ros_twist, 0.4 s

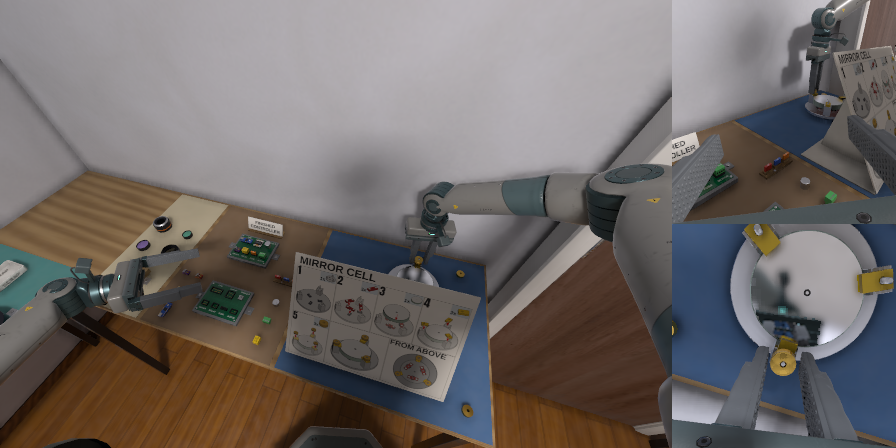R 662 -233 835, 0 -1 -100, 7 100 0, 32. L 503 379 971, 43 -89 -16, -86 -46 22, 128. Base. Camera 134 6 1570, 67 3 -74, 5 -100 0

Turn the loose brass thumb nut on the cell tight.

right_twist: {linear: {x: -0.001, y: -0.001, z: 0.001}, angular: {x: 0.00, y: 0.00, z: -0.43}}
right_gripper: {position: 0.000}
left_twist: {linear: {x: 0.000, y: 0.000, z: 0.000}, angular: {x: 0.00, y: 0.00, z: 0.00}}
left_gripper: {position: 0.128}
cmd_vel: {linear: {x: 0.000, y: 0.000}, angular: {z: 0.000}}
